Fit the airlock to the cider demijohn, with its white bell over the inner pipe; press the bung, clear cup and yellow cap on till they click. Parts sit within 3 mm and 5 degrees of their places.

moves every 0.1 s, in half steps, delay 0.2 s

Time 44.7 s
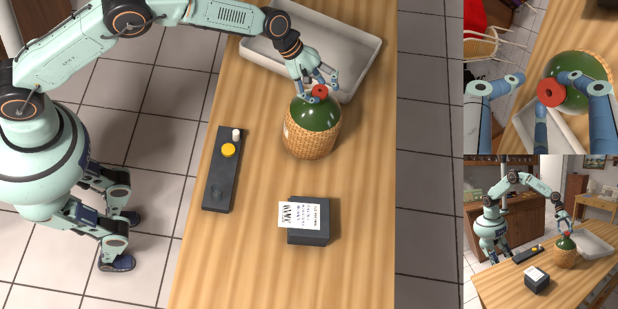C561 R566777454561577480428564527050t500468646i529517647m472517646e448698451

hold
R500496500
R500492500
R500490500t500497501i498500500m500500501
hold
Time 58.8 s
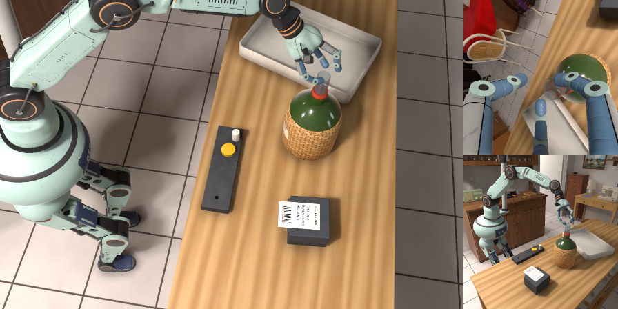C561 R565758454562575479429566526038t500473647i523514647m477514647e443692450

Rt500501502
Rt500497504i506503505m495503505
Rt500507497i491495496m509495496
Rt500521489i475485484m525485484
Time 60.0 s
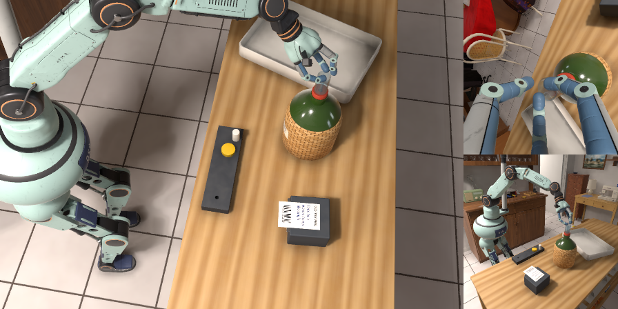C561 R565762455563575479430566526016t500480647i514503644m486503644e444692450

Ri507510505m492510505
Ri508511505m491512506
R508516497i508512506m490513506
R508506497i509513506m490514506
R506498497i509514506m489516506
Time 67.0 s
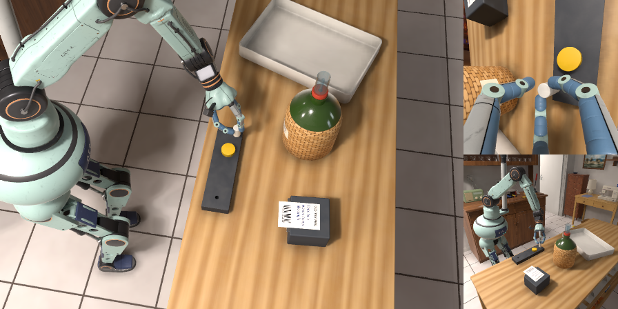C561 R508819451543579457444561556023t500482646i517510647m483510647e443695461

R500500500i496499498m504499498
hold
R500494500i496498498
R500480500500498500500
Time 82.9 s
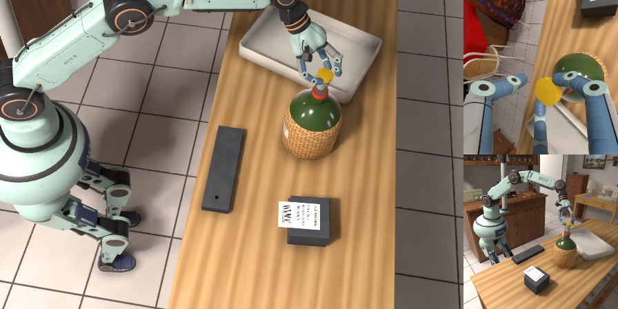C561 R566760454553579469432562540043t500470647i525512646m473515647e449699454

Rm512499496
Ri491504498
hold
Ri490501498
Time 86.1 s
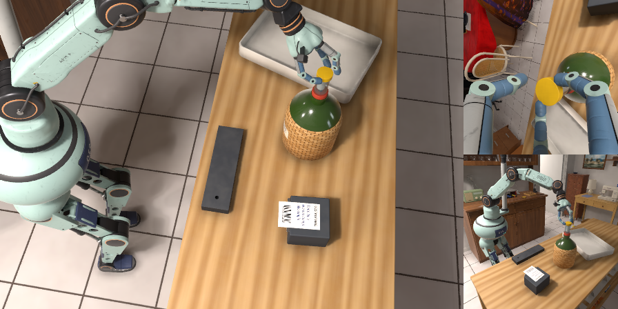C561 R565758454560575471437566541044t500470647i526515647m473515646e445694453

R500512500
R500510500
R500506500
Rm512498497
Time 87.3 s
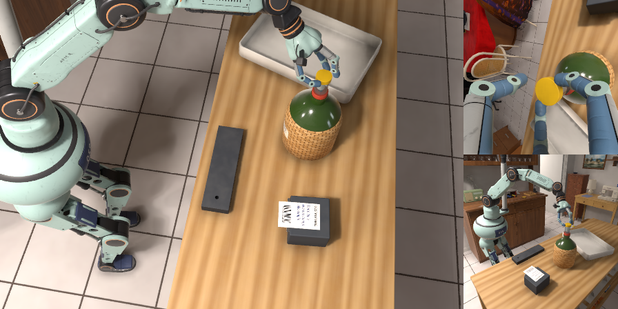C561 R565761454560575471437566541044t500470647i526515646m474515647e445695453

R500500500i499504499m503504498
Ri500504500m502503499
Ri501503500m501503500
Ri501502500m500502500
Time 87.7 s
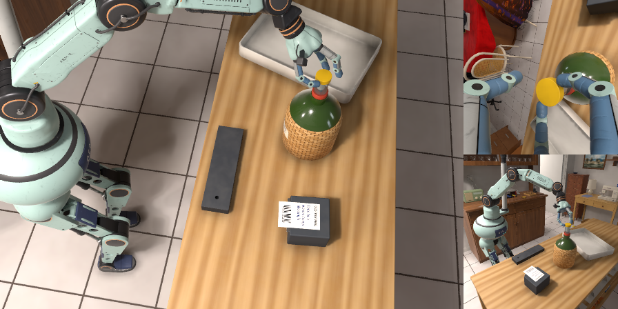C561 R565761454560575471437566541053t500463647i527518645m473518645e445695453

R500492500499500504500i502501501m498501501
R500484500499500508500i504499501m497501501
R502482500498500511500m496499501
R502484500498500511500t500501500i502498501m498498501
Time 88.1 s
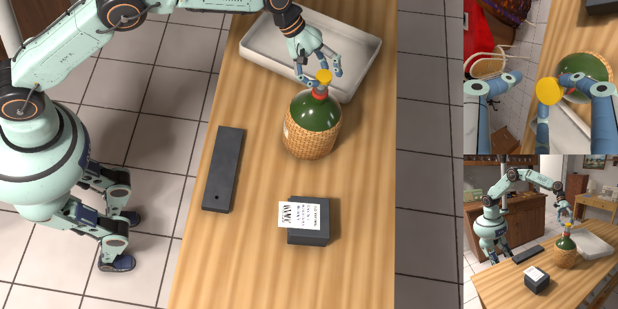C561 R565760454557576470435565541056t500462647i530520646m472520646e446696453

R501490504499500506500t500505499i496496499m503495499
R499496504t500502500i499499501m499498501
Ri500499500m499499500
hold
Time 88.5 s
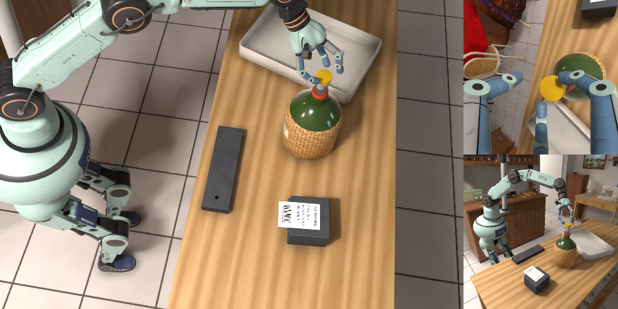C561 R565757454554579469432562540053t500465646i530518646m471517646e447698453

Rt500505500i496498500m504498500
Rt500512500i490494500m510494500
Rt500512500m510494500
Rt500511500i490494500m510494500
Rt500508497i490494496m510494496
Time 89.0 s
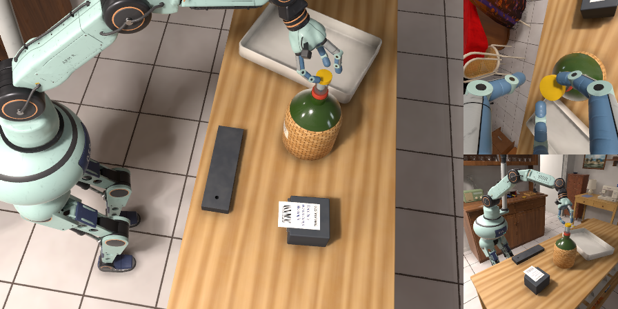C561 R565757454554579469432562540046t500470647i527516647m473515647e447698453

Rt500503500i497499500m503499500
Rt500509497i489494495m511494495
Rt500520490i477487485m523487485
Rt500502499i497498499m503498499
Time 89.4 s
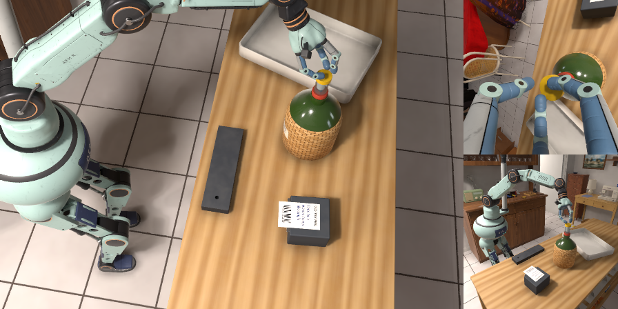C561 R565757454554579469432562540021t500481645i516509645m484509645e447698453

Rt500492504i508505505m491505505
hold
R500506500
R500514500
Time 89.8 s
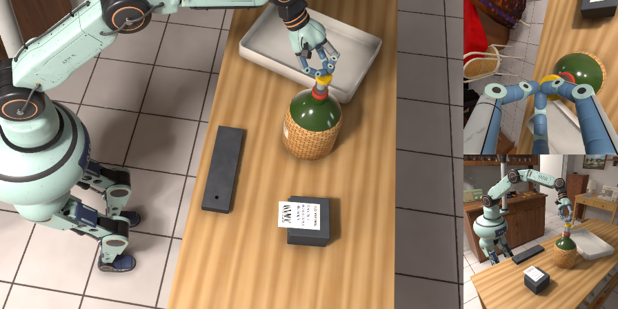C561 R565757454554579469432562540008t500487644i510505643m490505643e447698453

R502518500
R500516500
R500520500i501502501
R502524500m500503502
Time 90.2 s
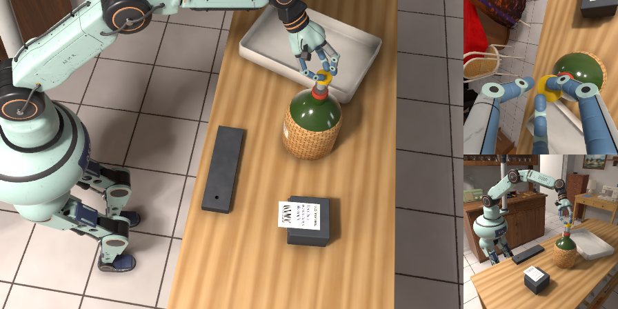C561 R565759454554578469432562540021t500481647i516508646m484508646e448698453

R504522499i502505503m500505503
R506518497i502507503m499506503
R507510495i503508504m498508503
R507502495i503509504m497509503
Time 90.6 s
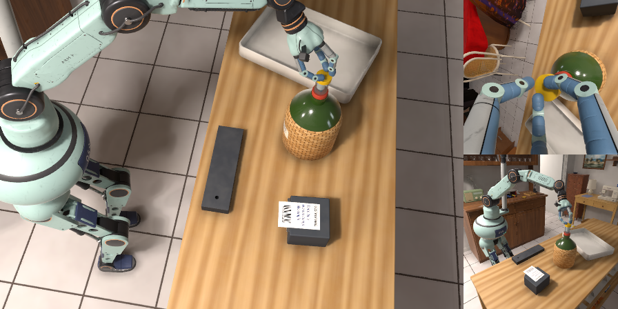C561 R565760455554578470433562540018t500481647i516504645m485504645e448698454

R506498497i503510504m497510503
R504492497i503509503
R504482497i504507503m497507502
R502474500
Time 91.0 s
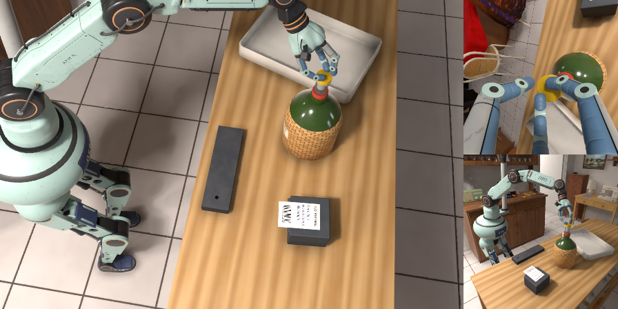C561 R565759454554578469432562540020t500481647i515509646m485509646e448698453

R500480500i501498499m500498499
Ri499495498m501495499
Ri498495498
R500500500m501497499
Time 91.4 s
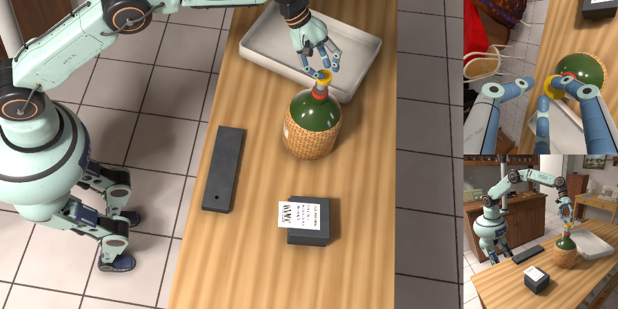C561 R566755454554579469432562540028t500481647i519515649m482515648e448698453

Rt500497499i501500499m498500499
R502500498t500497500
R505500495t500496500i504502500m496502500
R506500497t500485500i513507500m487507500
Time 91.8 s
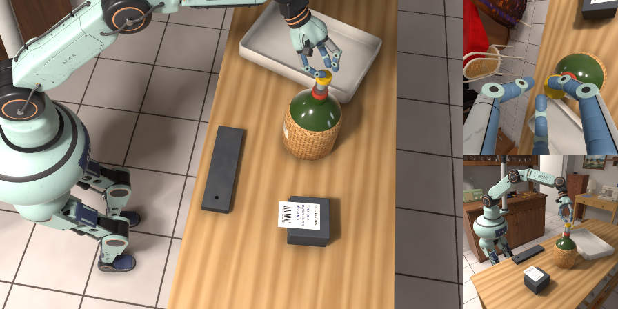C561 R566755454554579469432562540024t500481647i517510647m483510647e448698453

Rt500484500i514508500m487508500
Rm489506500
hold
hold
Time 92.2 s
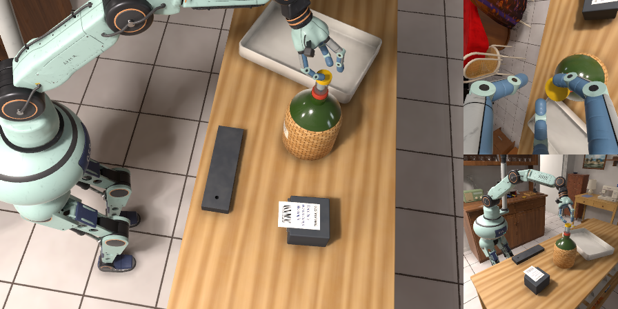C561 R566755454554579469432562540047t500467647i527515647m473516646e448699453

R500502500
R500516500
R500532500
R500534500
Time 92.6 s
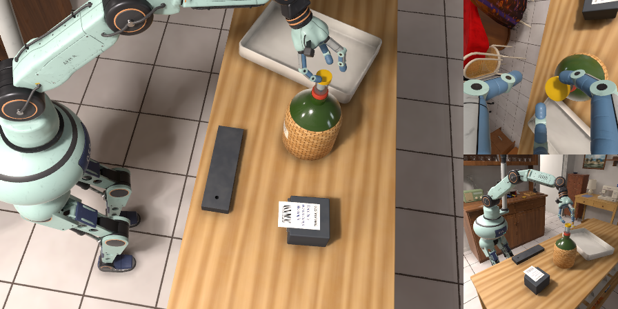C561 R566755454554579469432562540059t500462647i532519646m468518647e448699453

R500524500
R500512500
hold
Rt500505500i496498500m504498500
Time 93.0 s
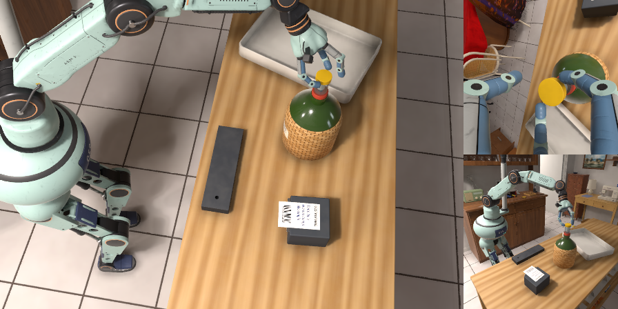C561 R566761454554579469432562540059t500462647i533519646m468519647e449700453

hold
Rt500505500i496498500m504498500
Rt500504500i496498500m504498500
Ri497498499m503498499
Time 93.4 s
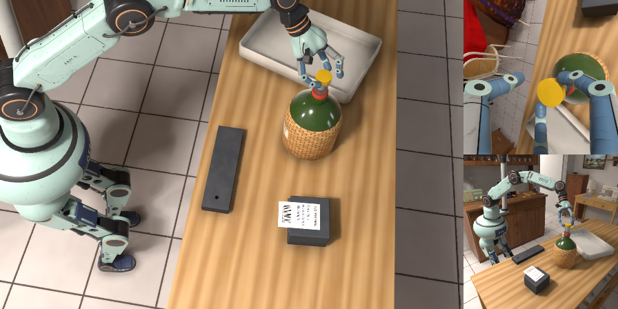C561 R566762454554579469432562540052t500467647i530517646m471517647e449700453

hold
Rt500502499i497498499m503498499
R500496500
R500492500
R500492500
hold
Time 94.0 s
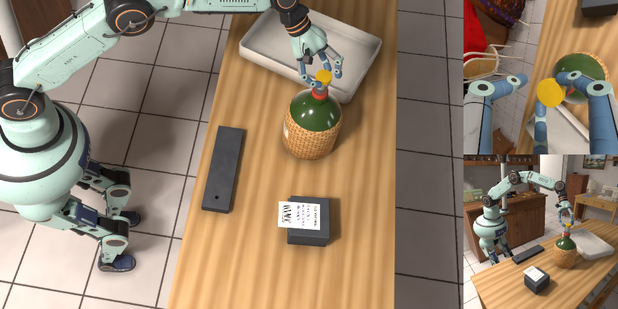C561 R566761454554579469432562540046t500471646i528516646m473515646e449700453

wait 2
Rt500499501m502500500
Rt500496501i499500500m499501500
Rt500493501i503502500m496503500
Rt500492500i504502500m495503500
Rt500495500i504502500
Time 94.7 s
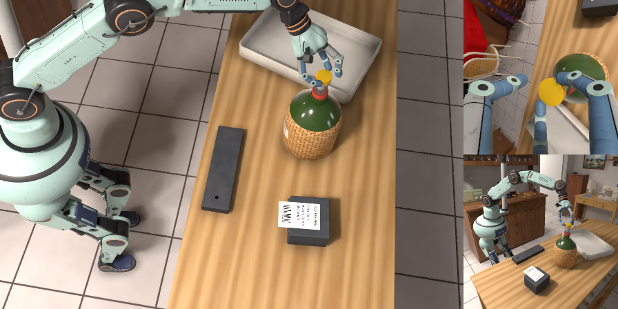C561 R566760454554579469432562540047t500470646i529516646m473515646e449699453

hold
R496494501t500491500i508505500m491505500
R490478504t500489500i509506500m490506500
R481460507i508505500
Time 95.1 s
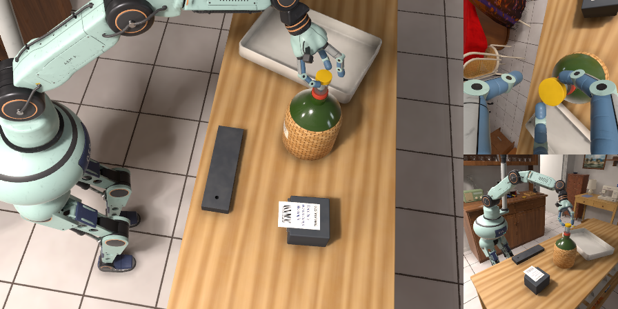C561 R566760454554579469432562540058t500463646i532518646m468518646e449699453

R467448507
R454444503
R445450497
R436460490
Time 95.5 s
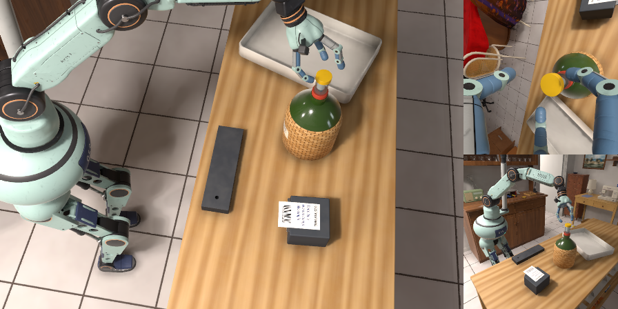C561 R562753455554578469432562540079t500452646i541524647m459524646e444694453

R431470487
R439478485
R456488489
R472494492
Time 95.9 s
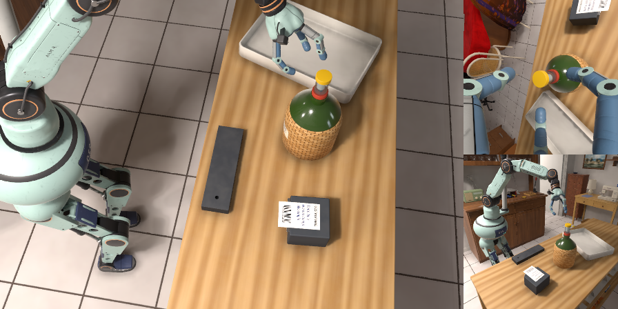C561 R548743453554578469433562540080t500452646i541524647m458524646e431680450

hold
R498500498
hold
R500500500
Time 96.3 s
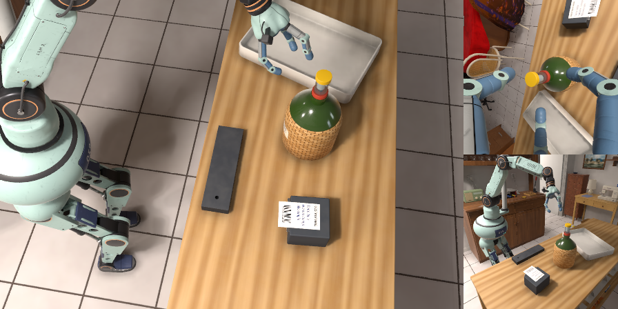C561 R542741451554578470432562540080t500452646i541524647m458524646e425676448

hold
hold
hold
hold
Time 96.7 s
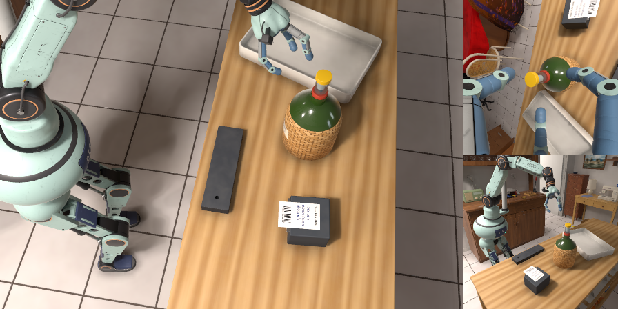C561 R542742451554579469432562540080t500452646i541524647m458524646e425676448

hold
hold
hold
